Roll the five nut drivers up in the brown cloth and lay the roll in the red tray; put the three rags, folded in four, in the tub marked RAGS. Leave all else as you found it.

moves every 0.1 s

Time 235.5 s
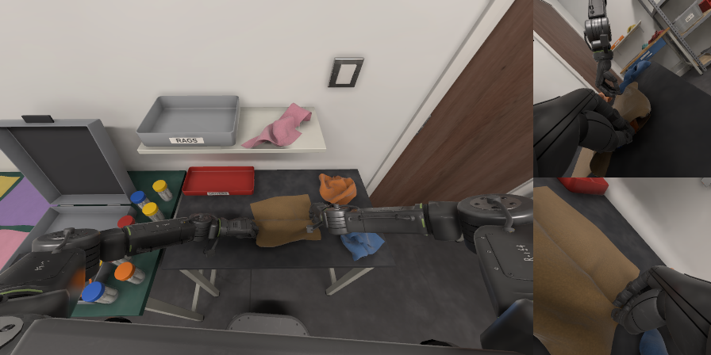C551 R547670342501600497485503599000t514537602i518547605m503545604r490542602l476544592e602578292 L491671327546588508413547485000t511462604i519459605m504458605r490462602l477460592e406597285

L508499501
L506499500i498511495
hold
hold
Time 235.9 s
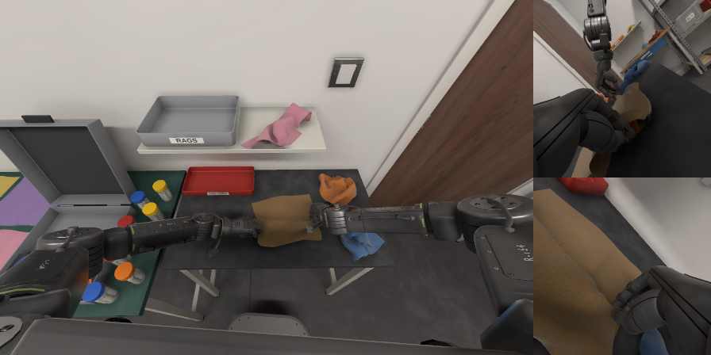C551 R547670342501600497485503599000t514537602i518547605m503545604r490542602l476544592e602578292 L493671327546588508413547485000t511460603i519462604m504458606r490463601l477461592e407598286

hold
hold
hold
hold
hold
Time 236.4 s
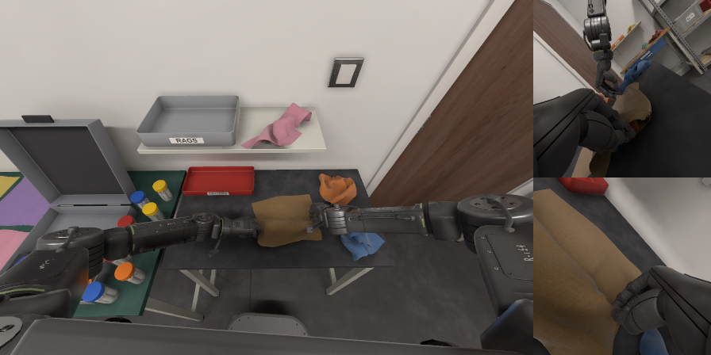C551 R547670342501600497485503599000t514537602i518547605m503545604r490542602l476544592e602578292 L493671327546588508413547485000t511460603i519462604m504458606r490463601l477461592e407598286

hold
hold
hold
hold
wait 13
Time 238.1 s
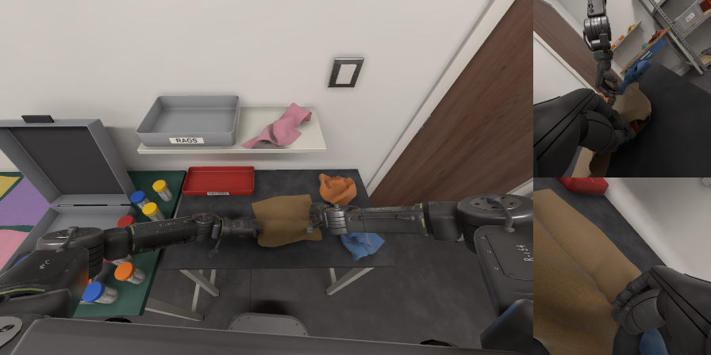C551 R547670342501600497485503599000t514537602i518547605m503545604r490542602l476544592e602578292 L493671327546588508413547485000t511460603i519462604m504458606r490463601l477461592e407598286

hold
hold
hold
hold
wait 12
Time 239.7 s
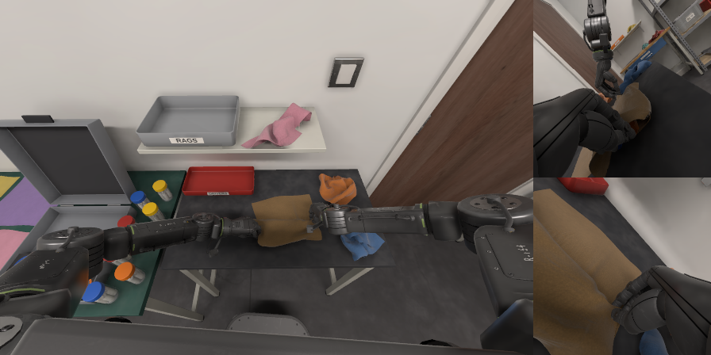C551 R547670342501600497485503599000t514537602i518547605m503545604r490542602l476544592e602578292 L493671327546588508413547485000t511460603i519462604m504458606r490463601l477461592e407598286

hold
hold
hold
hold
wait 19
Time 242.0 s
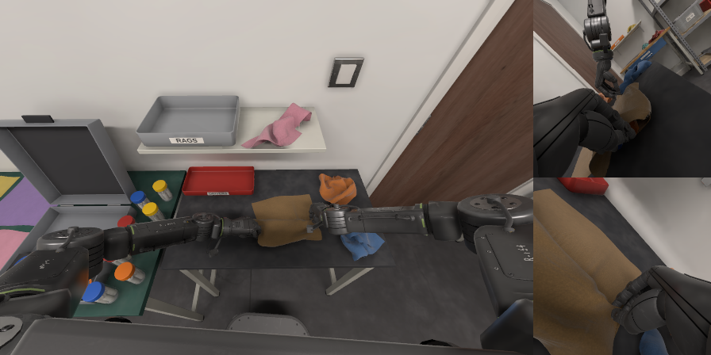C551 R547670342501600497485503599000t514537602i518547605m503545604r490542602l476544592e602578292 L493671327546588508413547485000t511460603i519462604m504458606r490463601l477461592e407598286

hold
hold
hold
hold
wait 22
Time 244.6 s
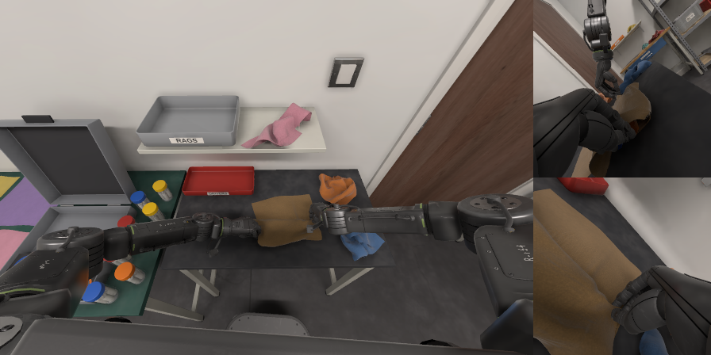C551 R547670342501600497485503599000t514537602i518547605m503545604r490542602l476544592e602578292 L493671327546588508413547485000t511460603i519462604m504458606r490463601l477461592e407598286

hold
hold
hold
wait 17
L501500500500503500500
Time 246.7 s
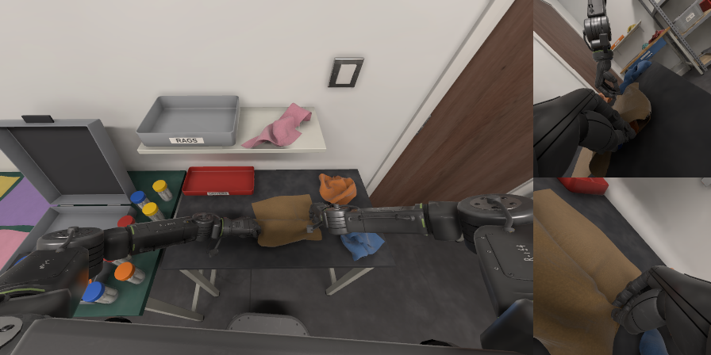C551 R547670342501600497485503599000t514537602i518547605m503545604r490542602l476544592e602578292 L493671327546588508413547485000t511460603i519462604m504458606r490463601l477461592e407598286

L502500500500506500500
L503499500500508500500
L502499500500509500500
L502499500500509500500
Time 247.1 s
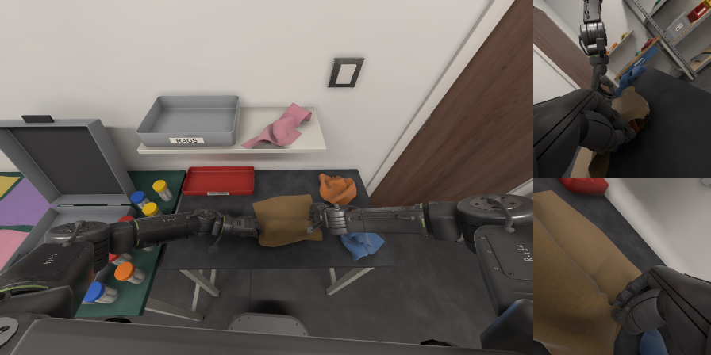C551 R547670342501600497485503599000t514537602i518547605m503545604r490542602l476544592e602578292 L494671328547588504412547493000t511460603i519462604m504458606r490463601l477461592e409597289

L503500500500508500500
L503499500500508500500
L503499500500508500500
L503499500500509500500t503485493i498507497m500506497
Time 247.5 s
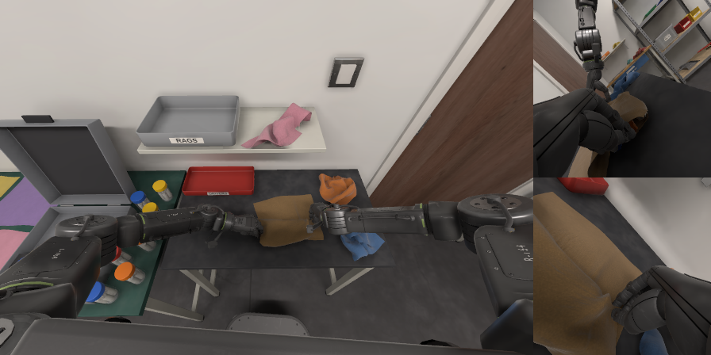C551 R547670342501600497485503599000t514537602i518547605m503545604r490542602l476544592e602578292 L495671328547588499412547502000t511460603i519462604m504458606r490463601l477461592e412596292

L503500500500509500500t503488495i498505498
L503500500500508501500
L503499500500508501500t503490496m500505498
Lt503488495i498507497
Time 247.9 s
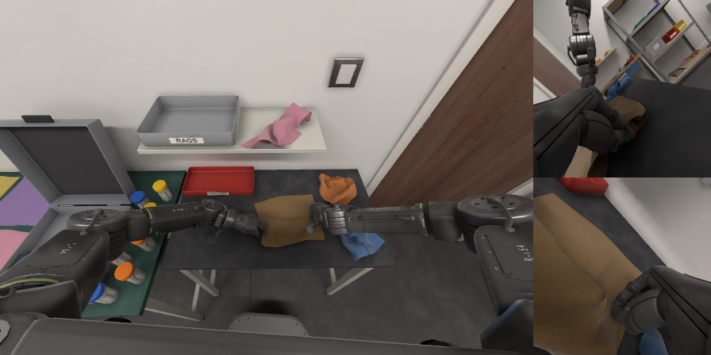C551 R547670342501600497485503599000t514537602i518547605m503545604r490542602l476544592e602578292 L496671328546588494412547511000t510460603i518461604m503458606r490463601l477461592e416596295

L501499500500503500500t503490496i499506498
Lt503493498i499504498m501505498
hold
hold
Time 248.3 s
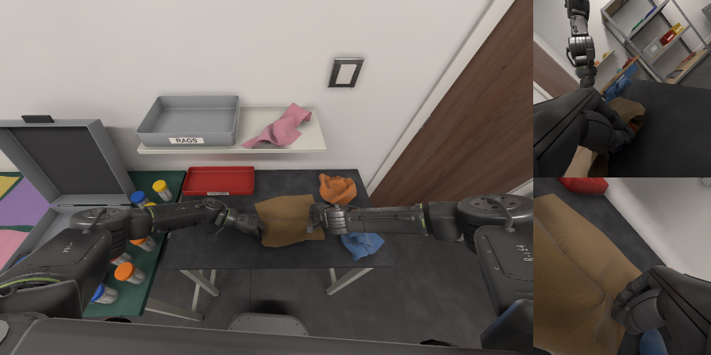C551 R547670342501600497485503599000t514537602i518547605m503545604r490542602l476544592e602578292 L496671328546588493413547513000t510461604i517462604m503458606r490464601l477461592e417595296

Lt504490496i499504498
Lt504488496i499506498m500506497
L501500499t504486494i499507497
Lt505484493i499508496m501507496
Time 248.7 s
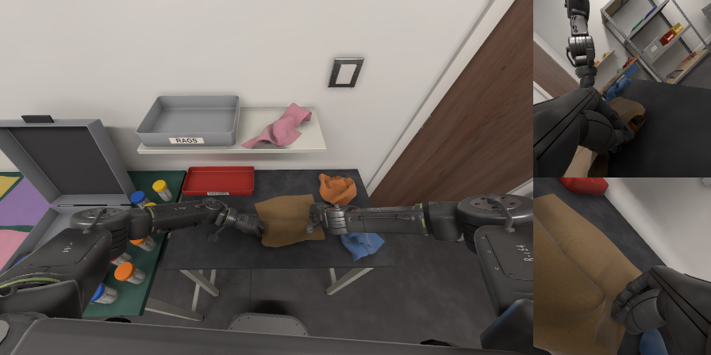C551 R547670342501600497485503599000t514537602i518547605m503545604r490542602l476544592e602578292 L496671328546588493413547513000t509460604i517462604m503457606r490464601l477461592e417596296

Lt505483493i499509496
Lt506481491i500510495m501508495
Lt504488495i499507497m500507496
Lt503491496i498505498m500506497
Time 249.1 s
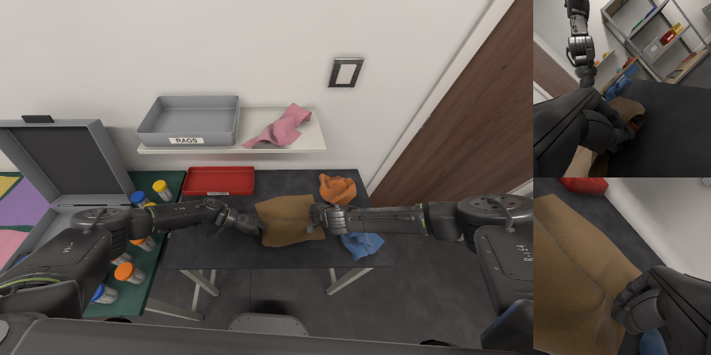C551 R547670342501600497485503599000t514537602i518547605m503545604r490542602l476544592e602578292 L496671328546588493413547513000t510458603i517462604m503457606r490463601l477461592e417596296

Lt504489495i499506497m501507497
L500500499t505486494i499508496
Lt504485493i498508496m501508496
Lt505483492i499509496m502509496
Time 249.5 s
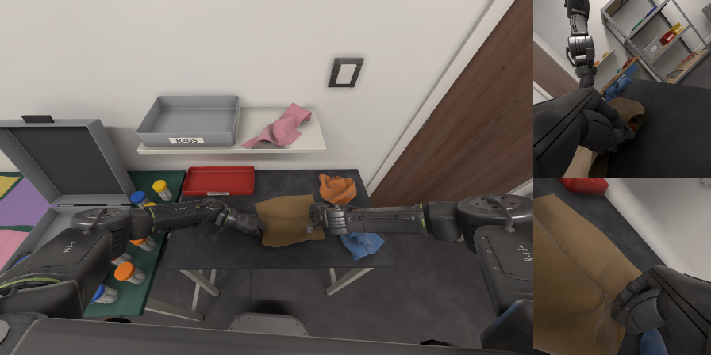C551 R547670342501600497485503599000t514537602i518547605m503545604r490542602l476544592e602578292 L496671328546588493413547513000t510458603i518463604m502457606r490463601l477461592e417596296

hold
Lt505483492
Li499510495
Lm500510495
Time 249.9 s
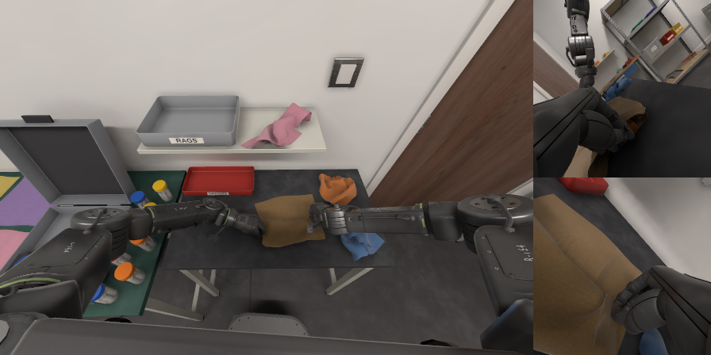C551 R547670342501600497485503599000t514537602i518547605m503545604r490542602l476544592e602578292 L496671328546588493413547513000t510458603i517463604m504456607r490463601l477461592e417596296

hold
hold
hold
hold
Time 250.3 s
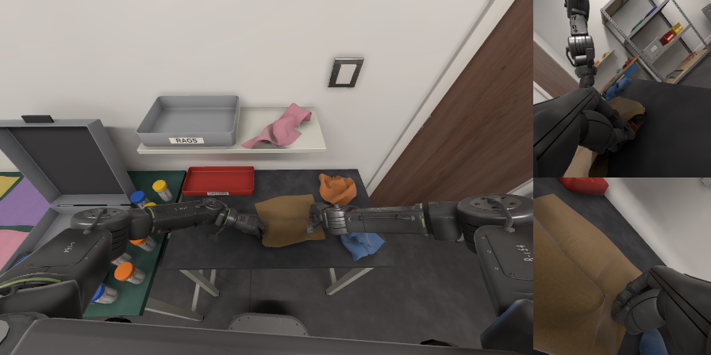C551 R547670342501600497485503599000t514537602i518547605m503545604r490542602l476544592e602578292 L496671328546588493413547513000t510458603i518463604m503457607r490463601l477461592e417596296

hold
hold
hold
hold
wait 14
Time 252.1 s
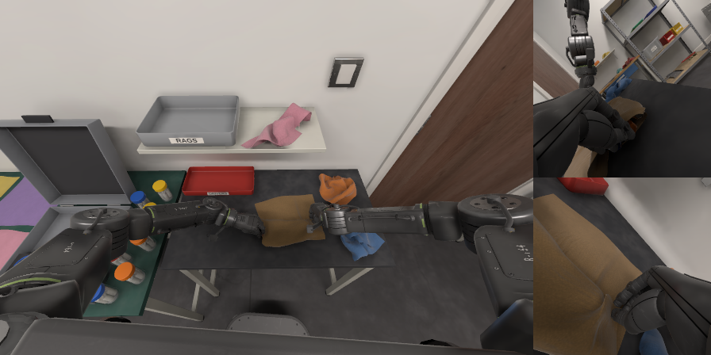C551 R547670342501600497485503599000t514537602i518547605m503545604r490542602l476544592e602578292 L496671328546588493413547513000t510458603i518463604m503457607r490463601l477461592e417596296

hold
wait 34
R500500501 L495496499i498508496m501509495r499498501
R499500502t500506498i499494498m500500499r500502500l500502500 L490493499t504489496i499505498m501507496r499497501l499498500
R499499503t499495501i499501499m500505501r500507500l499507500 L487491500500499500500t503503500i500496501m500499498r500493501l499493500
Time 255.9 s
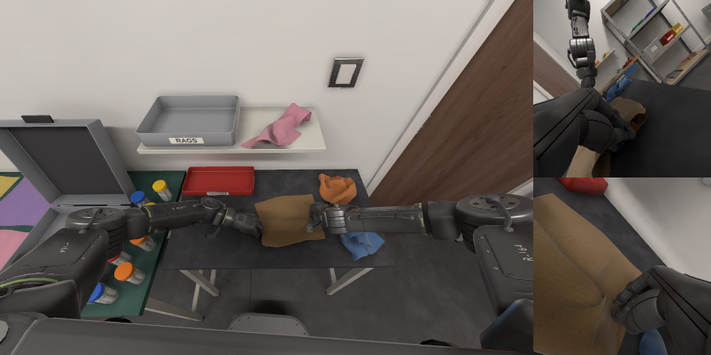C551 R547670342501600497485503599000t514537603i518547606m503546604r490543602l476544592e602578292 L494670328546588494412547513000t511458603i519462604m504457607r489461602l477460592e415595296

R499499503t499492502i499503500l500507500 L488490500500497501500t502506501i499495501m500501498r500495500l500497499
R499499503t499485502i500508500m500510501r500507499l500510500 L491488501499491502500t502512501i499490501m500495498r500493499l500491500
R500499502t499492501i500504500m500503500r500505500l501505500 L493486502499486504500t502506501i500494501m500501499r500498500l500498500
R500498502t500492500i500507500m500506500r500508500l500508500 L495485505498482506500t503510502i500493500m500496500r500494500l500493500
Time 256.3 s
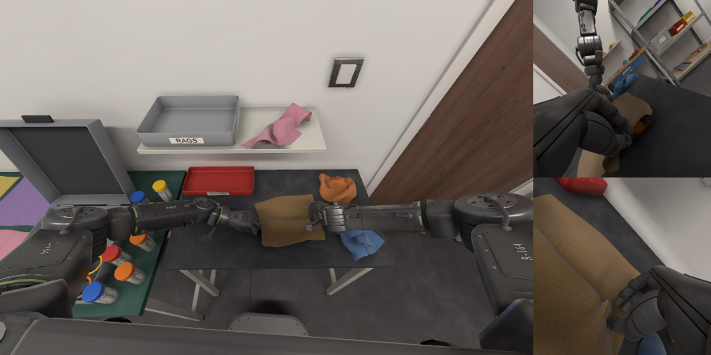C551 R547670344501600497485503599015t513525604i518553605m503553605r490551602l477554592e601578293 L490666329544590498410544501000t511465604i518456605m503454605r489455602l476453592e409591294

R501497501t500498500i500502500m500501500r500505500l501503500 L496484508498481506500t502505501i500495500m500498500r500497501l500497500
R501496501t500496500i500504500m500504500r500506500l500505500 L497484511498480506500t501508501i500492500m500493500r500493500l500494500
R501494500 L498484512498481506500t500503500i500496501m500498500r500498500l500498500
R501493501t500497500i500503500m500503500r500503500l500503500 L499487512498481507500t500505500i500494500m500495500r500495500l500495500
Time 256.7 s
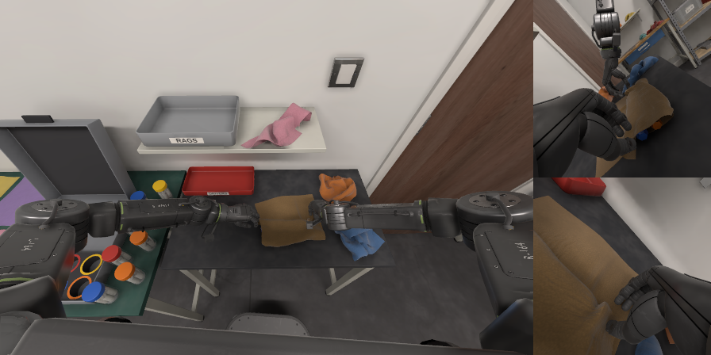C551 R547669344501600497485503599022t513522604i518557605m503557605r490558602l477559592e602577293 L489661333537593504409537481010t513472605i518449605m503449605r489449602l477448592e404585294

R501492501m500503500r500502500l500502500 L501491512498481507500t500502500i500498500m500498500r500498500l500497500
R502490502501500501500t500497500i500502500r500502500l500502500 L501495512497480505500t500504500i500496500m500496500r500495500l500495500
R502488503501500502500t500497500i500502500m500503500r500502500l500503500 L502497512496480504500i500498500m500498500r500498500l500498500
R502485506501500502500i500502500r500502500 L503498511496480503500t500504500i500496500m500496500r500496500l500496500
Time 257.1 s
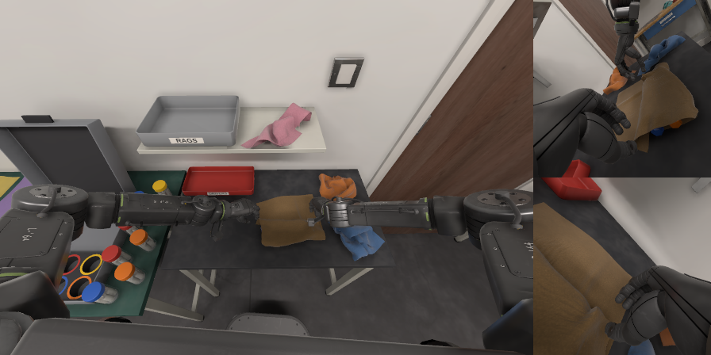C551 R548665345499600498485502599029t512519604i518560605m503560605r490560602l477562592e603575293 L489659338528596509416529455017t512476604i518446605m503446605r489445602l477443592e404579298

R502484508501500502500t500497500i500503500m500503500r500503500l500503500 L505498511496480503500t500502500i500498500m500498500r500498500l500498500
R502485509501500502500 L505499512496480503500t500504500i500496500m500496500r500496500l500496500
R501488509501500502500t500498500i500502500m500502500r500502500l500502500 L506500512496480503500i500498500m500498500l500498500
R501492511501500502500e497495505 L506499512496480503500t500504500i500497500m500497500r500497500l500497500
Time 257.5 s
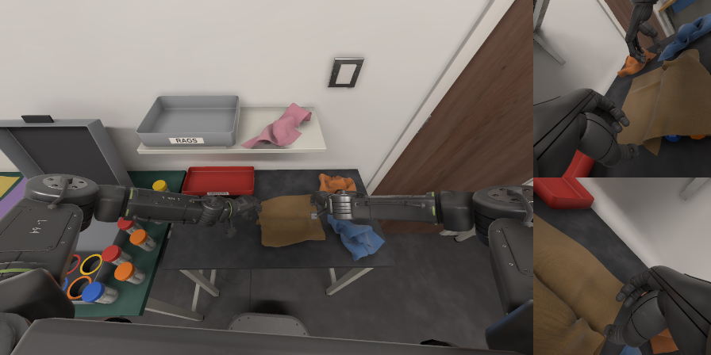C551 R548660349497600499485500599034t512516604i518562605m503563605r490563602l477565592e604572293 L491659343522597510429523433025t512479604i518442605m503442605r489441602l477440592e408577302

R500497512t500498500i500502500m500501500r500501500l500502500e494496507 L508499512496480503500
R498500514501500501500i500501500r500501500 L508499512496480504500t500503500i500497500m500497500r500497500l500497500e521496515
R497501515501500501500i500501500m500501500r500502500 L508499512496480504500e522496515
R496502516i500501500r500501500 L508499512496480503500t500503500i500497500m500497500r500497500l500497500
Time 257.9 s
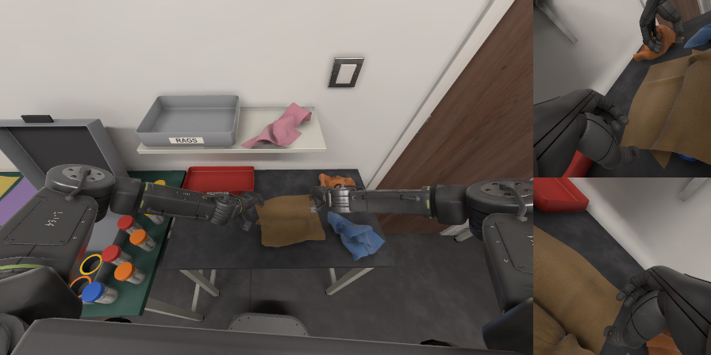C551 R547660355495600500485499599036t512515604i518564605m503564605r490564602l477566592e602571295 L494659348516598509447516417031t512482604i518439605m503439605r489438602l477437592e414576307

R495503516501500501500t500499500m500501500r500501500l500501500 L509499512496480503500
R495504516i500501500m500501500 L509499511495480503500t500503500i500497500m500497500r500497500l500497500
R494504515501500502500t500498500i500501500m500501500r500501500 L509499510495480503500
R495505514i500501500m500501500 L508500510496480503500t500503500i500497500m500497500r500497500l500497500e525502509
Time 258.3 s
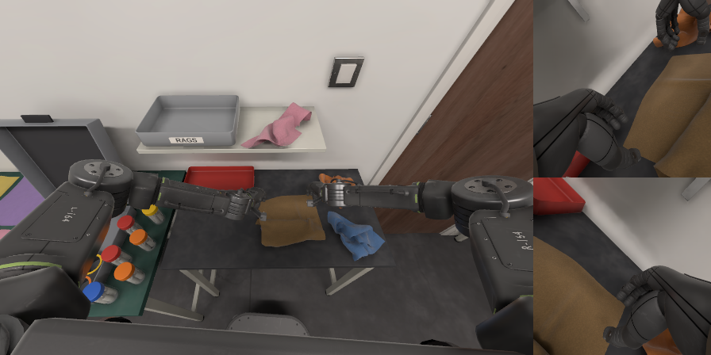C551 R546662361493600501485498599038t512514604i518565605m503565605r490565602l476567592e598572298 L497659352510599506470509405036t512485604i518436605m503436605r489435602l477434592e422576310

R495505512 L508501509497480502500
R496506509 L508505509498480501500r500499500l500499500
R495507507 L508510509498480501500
R496508506 L509514509498479500500
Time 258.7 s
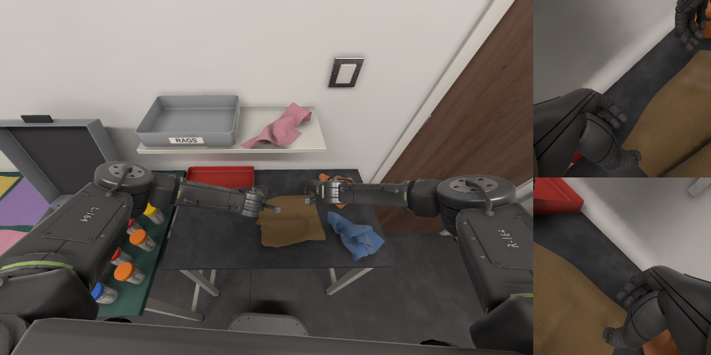C551 R544665364493600501485498599040t512513604i518565605m503565605r490565602l476567592e594574300 L499661356508600505494505400040t512487604i518434605m503434605r489434602l477432592e430579312

R496510505 L509518508498479500500
R497512504 L509521508498479500500e534519497
R497512503 L509521507498481500500e534517496
R498508501 L506514504499487500500
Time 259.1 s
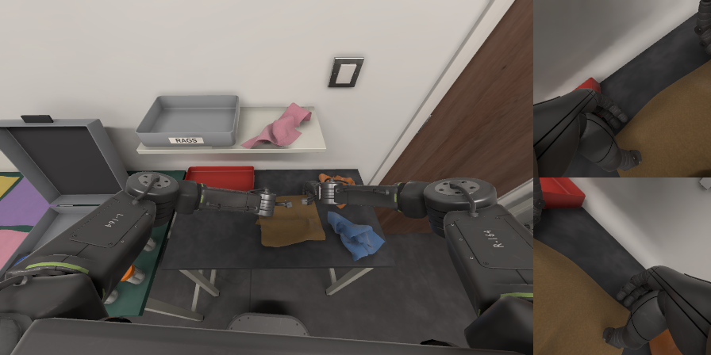C551 R543669366493600501485498599040t512513604i518565605m503565605r490565602l476567592e590577300 L503669359507600503519502402040t512487604i518434605m503434605r489434602l477432592e441586311

L503506501
hold
hold
hold
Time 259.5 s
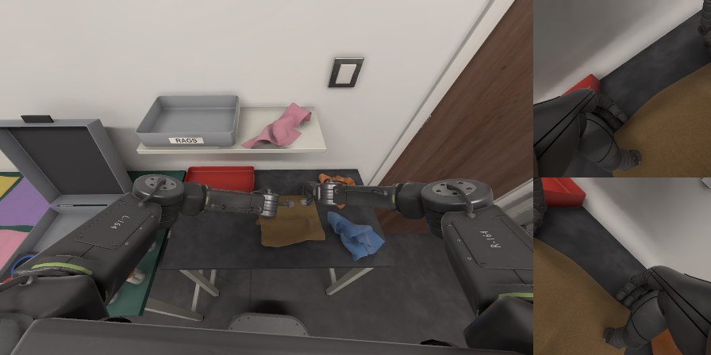C551 R543670366493600501485498599040t512513604i518565605m503565605r490565602l476567592e590578300 L503670359507600504522502402040t512487604i518434605m503434605r489434602l477432592e444588310

hold
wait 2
L498499499
hold
hold
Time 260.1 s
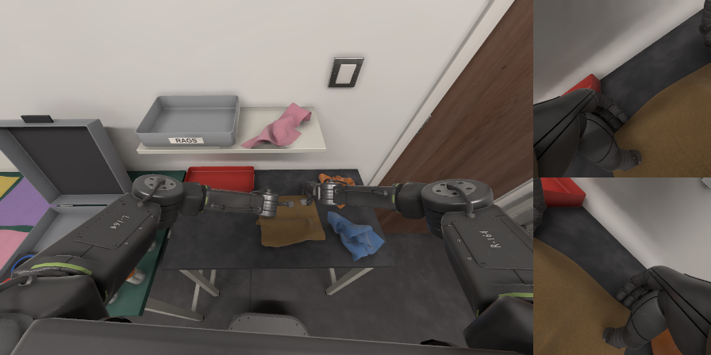C551 R543670366493600501485498599040t512513604i518565605m503565605r490565602l476567592e589578300 L503670359507600504522502402040t512487604i518434605m503434605r489434602l477432592e444588310

hold
R499503499 L500503499
R499505499 L500505499
R499506499 L500506499
R500505499 L499506499
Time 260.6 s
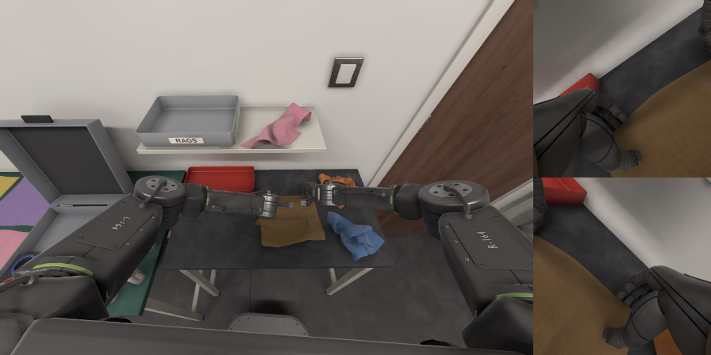C551 R543671366493600501485498599040t512513604i518565605m503565605r490565602l476567592e589580300 L503671359507600504522502402040t512487604i518434605m503434605r489434602l477432592e445588310

R500504499 L499504499
R500503499 L499503499
hold
Rt500502500i500498500m500498500r500499500l500499500 Lt501498500i500502500m500502500r500502500l500502500
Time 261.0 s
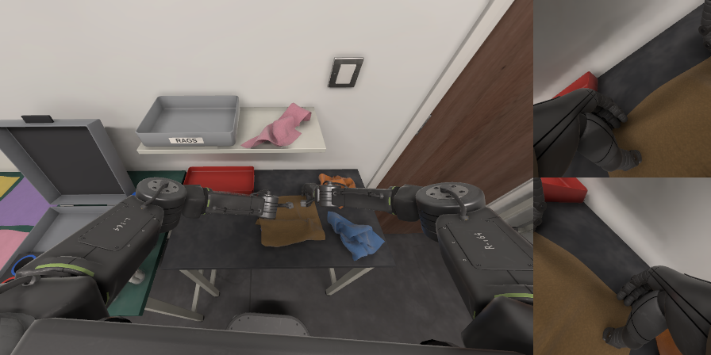C551 R543672367493600501485498599040t512513604i518565605m503565605r490565602l476567592e588581301 L503672359507600504522502402040t512487604i518434605m503434605r489434602l477432592e445589310

R500501498t501507500i500497500r500494500l500495500 L500502498t501492499i500504500r500506500l500506500
R500501497t501514498i500493499m500497499 Lt501484497i499508499m500504499
R500501497t502519496i500491498m500495499r500495500l501495500 L500501497t502478495i499511498m500506499r500505500l500504500
R500501497t501517496i500491498m500495499r500496500l501496500 L500501497t501482495i499510498m500506499r500504500l500503500
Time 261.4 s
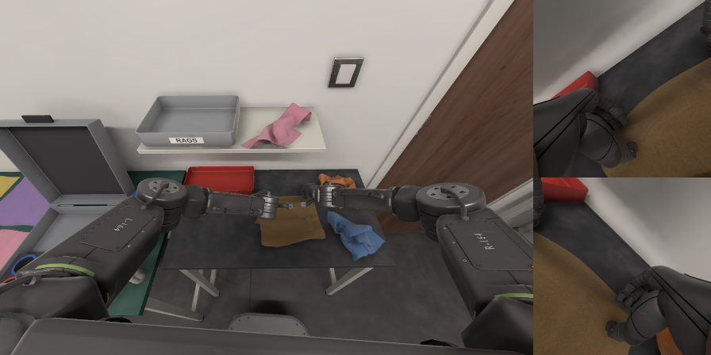C551 R543673366493600501485498599023t513525603i518559604m503562604r490560602l477562592e588581300 L503673359507600504522502402021t513474602i517442604m503438604r489440602l477438592e445589310

R500500496t501511497i500493499m500495500r500496500l500496500 L500500496t501488497i500508499m500506500r500504500l500504500
R500499495t500502500i500497500m500496500r500496500l500496500 L500500496i500505499m500505500r500505500l500506500
R500499495t499488504i500504502m500501502r500501500l500501500 L500500496t500497500m500505500r500505500l500505500
Rm500500502r500502500l500501500 L500500496t500501501i500501500r500505500l500505500
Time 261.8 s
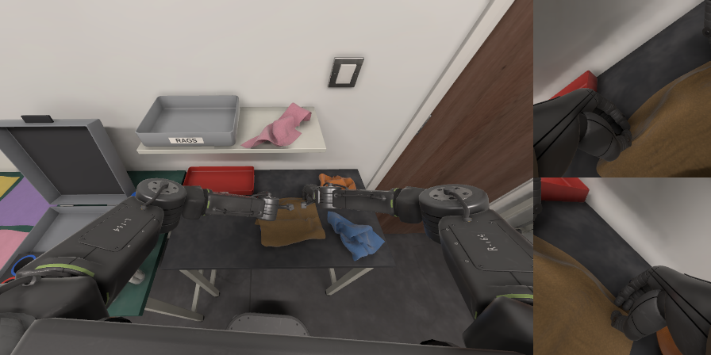C551 R543673365493600501485498599011t514531602i518553604m503557604r490556602l477558592e589581299 L503673358507600504522502402002t514462599i517450603m503445603r489445602l477443592e445590309

R500500497l500502500 Lt499505503i500499501m500501501l500504500
Rm500500501 Lt499507503r500503500
Rt500498500 Lt499507503i500498501r500503500l500503500
Lt499505502
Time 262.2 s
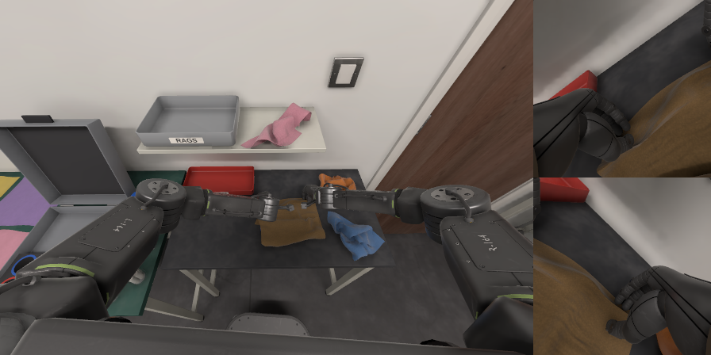C551 R543672365493600501485498599022t513522604i518557605m503558605r490558602l477560592e590581299 L503673357507600504522502402007t513468602i517449604m503447604r489449602l477448592e445590310

Rt500498501 Lt500504501i500498501
Lt500503501
Lt500503501
R499501499t499498500 Lt500503501m500499501
Rt499497500 Lt500505501i501498500m500498501r500498500l500498500
L499500501t500506501r500495500l500495500
L499501502t500511501i500493500m500493501r500489500l500492500
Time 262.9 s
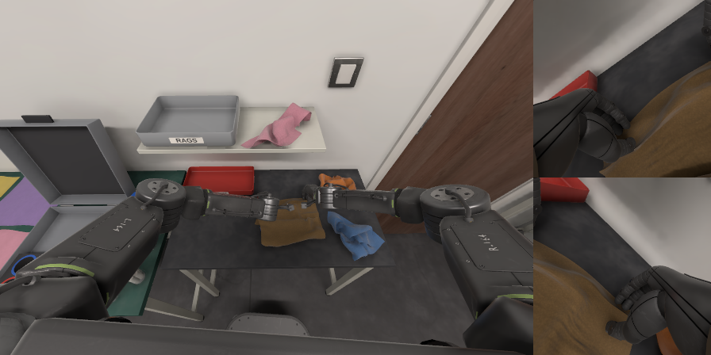C551 R543672365493600501485498599024t512521604i518557605m503557605r490558602l477560592e590581299 L503673358507600504522502402013t513472604i518446605m503446604r489449602l477447592e445590310

L498501502t499507501i500497501m500497501r500494500
L498501502t499512501i500493501m500491501r500492500l500491500
L498501502t499509501i500499500m500494501r500498500l500497500
L498501502t499514501i500495500m500491501r500494500l500494500
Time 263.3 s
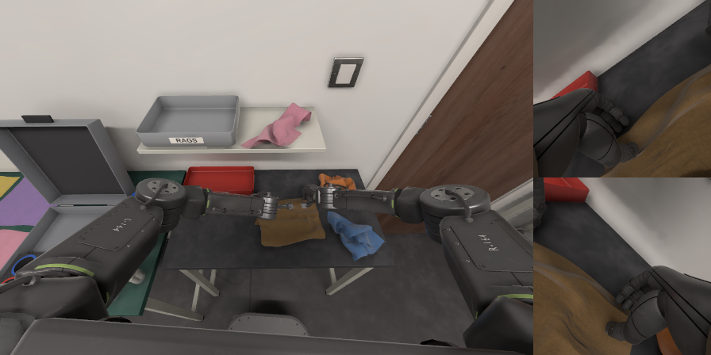C551 R543672365493600501485498599024t512521605i518557605m503557605r490558602l477560592e590581300 L503672359507600504522502402027t513479604i518440606m503440605r489440602l477438592e445589310

L498501502t499512501
Rt500499500 L499501501502500501500t499511500m500495500
Lt500508500m500497500
L500502499502500501500m500501500
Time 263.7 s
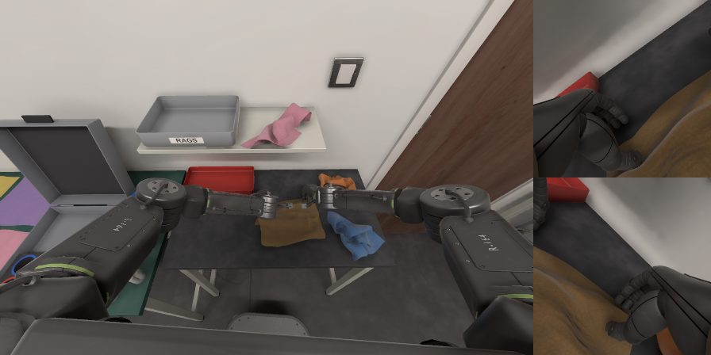C551 R543672365493600501485498599024t512521604i518557605m503557605r490558602l477560592e590581299 L503672360506600505522503402041t512489604i518437606m503433605r489436602l477434592e445589310

Rm500501500 Lt500501500i500501500r500502500l500501500
L500502498t500497500i500502500m500501500r500505500l500505500
L500502497t501490499i500505499m500501499r500505500
L500502497t500495500i500502500m500505500r500502500l500502500
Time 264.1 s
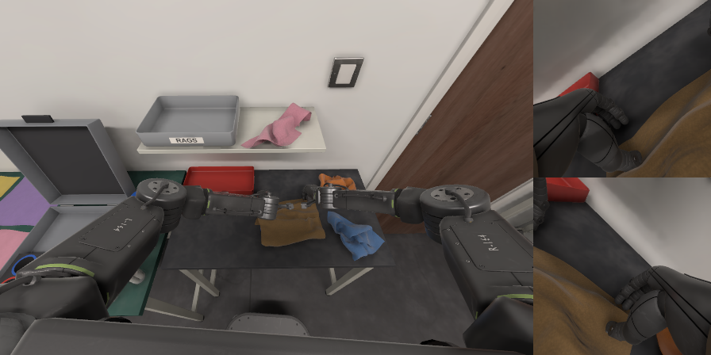C551 R543672365493600501485498599024t512521604i518557605m503558605r490558602l477560592e590581300 L503672359506600505522504402037t512487604i518439605m503435605r489440602l477438592e445590310

L499502497t500495500i500503500r500502500l500501500
Lt500497500m500504500r500501500l500501500
L500502498t500497501i500503500m500505500r500503500l500503500
L500502497501500500500t500497501r500502500
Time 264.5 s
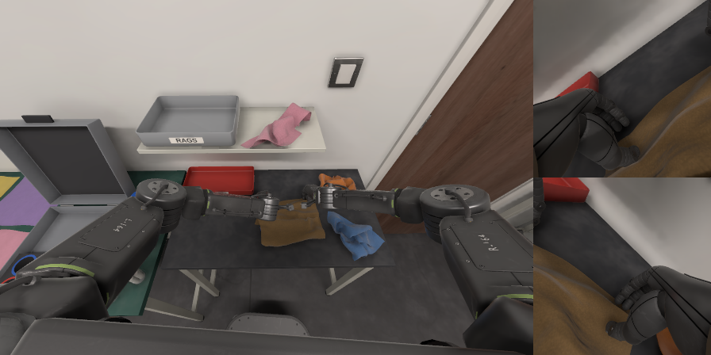C551 R543672365493600501485498599024t512521604i518557605m503558605r490558602l477560592e590581300 L503672359506600505522504403028t513482604i518442605m503440605r489442602l477440592e445590310

Rt501499501m500500501 L500502497t500497500
Lt500497500i500503500r500504500l500505500
Lt500491498i500506499m500502499r500506500l500506500
Lt499500500i500501500m500501500r500501500l500501500
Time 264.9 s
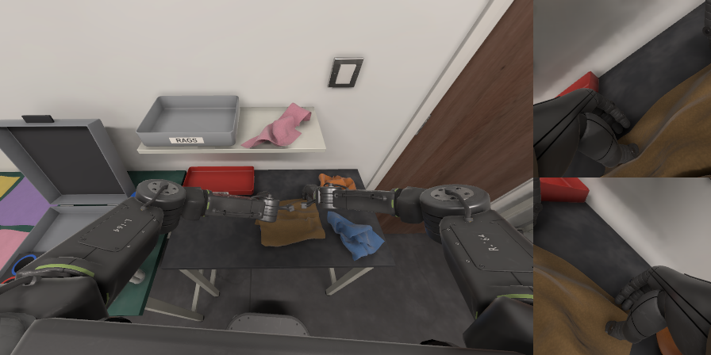C551 R543672365493600501485498599024t513521605i518557605m503558606r490558602l477560592e590581300 L503672358506600506522504403020t513478604i518445605m503444605r489446602l477445592e445590310

Lt500500501i500498500m500499500r500497500l500497500
Lt500503501m500499500
Rt500499500m500501500 L499501499t500503501m500499500
L499498499499500500500t500504501
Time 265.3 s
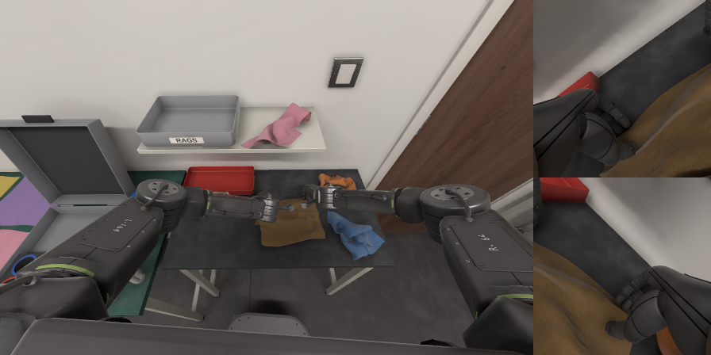C551 R543672365493600501485498599024t513521605i518557605m503557606r490558602l477560592e590581300 L503672358506600506522504403019t513476604i518444605m503443605r489443602l477442592e445590310

L500494500497500499500t499506501i500498500m500498500r500498500l500497500e499493504
L500490499t499507501
L499487498t500503500i500498500r500498500
Rt501499499 L499489494t500503500i500496500m500496500r500496500l500496500
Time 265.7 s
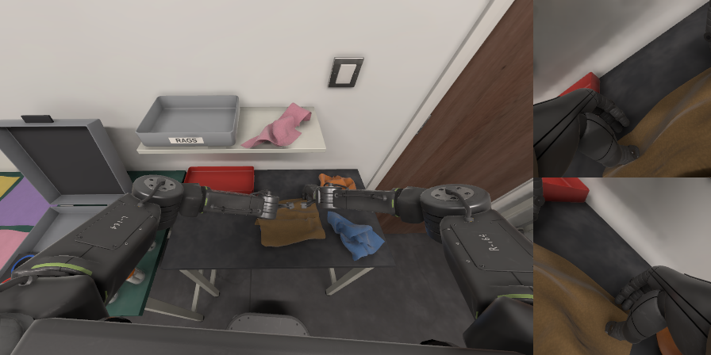C551 R543672365493600501485498599024t513521605i518557605m503558605r490558602l477560592e590581299 L503670357507600503522502402027t512482605i518442605m503442605r489441602l477439592e443588311

L499491492t500500499i500498500m500498500r500498500l500498500
L500496490t500504500i500494500m500494500r500494500l500494500
Rt500500501 L500499489t500504500
Rt500502500i500499500m500499500r500496500l500496500 L500504492
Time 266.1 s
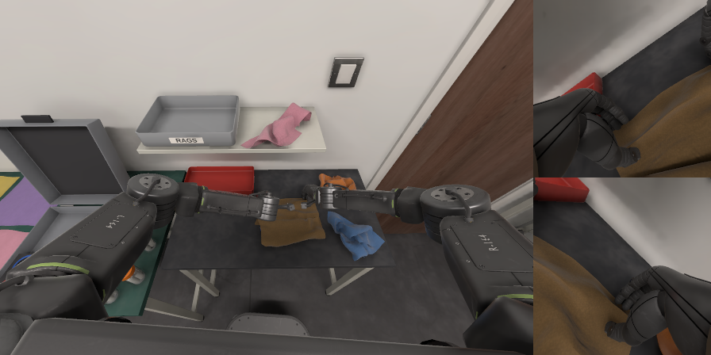C551 R543672365493600501485498599025t513520604i518557605m503558605r490558602l477560592e590581299 L503668354507600503522502402035t512485605i518436605m503436605r489436602l477434592e442587311

Rt500507499i500496499m500498500r500494500l500494500 L500507495
Rt500512497i500493498m500496499r500494500l500494500 L500510498
Rt500508498i500495499m500498499 L500510499
Rt499495501i500504501m500502501r500505500l500505500 L499508499
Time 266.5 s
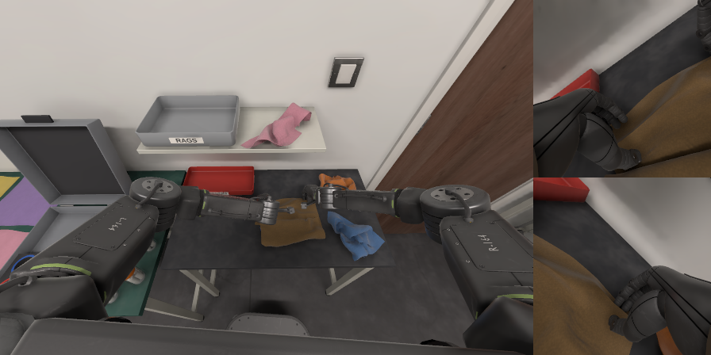C551 R543673364493600501485498599011t513529602i518552604m503554604r490552602l477554592e590581299 L503671353507600503522501402038t512486605i518435605m503435605r489434602l477433592e442589309

Rm500504501 L499506499t500498500i500502500m500502500r500502500
Rm500505502 L499503500l500502500
Lt500497500r500502500l500500499
Rt500497501 L499501502t501495499i500501500r500505500l500506500
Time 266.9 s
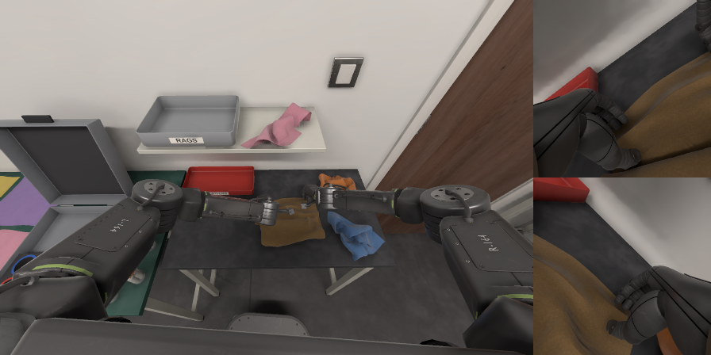C551 R543672365493600501485498599023t512522604i518557605m503557605r490558602l477559592e590581299 L503672354507600503522502402036t512485605i518437605m503437605r489436602l477434592e443590309

L499501502t501487498i500505500m500502500r500505500l500506500
Rt501498501 L499501502t502480495i500510498m500504499
Rt500500501i500498500m500500501r500498500l500499500 L499501502t502480495i500511498m500505499r500503500l500504500
Rt501505499i500497500m500499500r500494500l500494500 Lt501485496i500509498m500506499r500504500l500504500
